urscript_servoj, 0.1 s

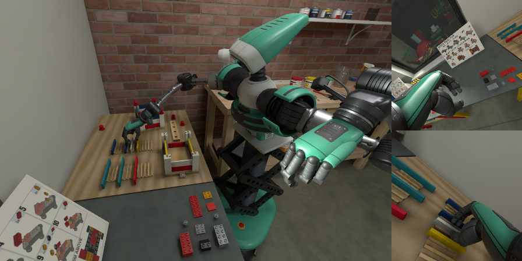R joints 87 53 -90 97 37 -58 71, 640 -240 808, 14 -3 -99, 97 -17 14, 16, tips 15 31 125, 24 62 126, 6 62 125, -10 40 66, -21 39 60. L joints 116 112 -62 116 101 -92 6, 336 475 1108, 0 0 -100, -100 1 0, 16, tips 15 -31 124, 24 -62 125, 6 -62 125, -10 -40 66, -22 -39 60. Torso joints 184. Base. Camera 651 649 1385, -34 -78 -52, -92 38 3
servoj([1.5248, 0.9309, -1.5666, 1.6981, 0.6463, -1.0201, 1.2364]) # right
rq_move(213) # right
set_thumb([0.015, 0.031, 0.125]) # right
set_index([0.024, 0.062, 0.126]) # right
set_middle([0.006, 0.062, 0.125]) # right
set_ring([-0.010, 0.040, 0.066]) # right
set_little([-0.021, 0.039, 0.060]) # right
servoj([2.0190, 1.9551, -1.0741, 2.0315, 1.7661, -1.6113, 0.1072]) # left
rq_move(214) # left
set_thumb([0.015, -0.031, 0.124]) # left
set_index([0.024, -0.062, 0.125]) # left
set_middle([0.006, -0.062, 0.125]) # left
set_ring([-0.010, -0.040, 0.066]) # left
set_little([-0.022, -0.039, 0.060]) # left
set_torso([0.184])
set_base([0.000, 0.000, 0.0000])

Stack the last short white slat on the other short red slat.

servoj([1.5031, 0.9236, -1.5699, 1.6858, 0.6212, -1.0044, 1.2518]) # right
rq_move(222) # right
set_thumb([0.015, 0.035, 0.125]) # right
set_index([0.024, 0.059, 0.126]) # right
set_middle([0.006, 0.060, 0.126]) # right
set_ring([-0.010, 0.041, 0.066]) # right
rq_move(213) # left
set_index([0.024, -0.061, 0.125]) # left
set_little([-0.021, -0.039, 0.059]) # left
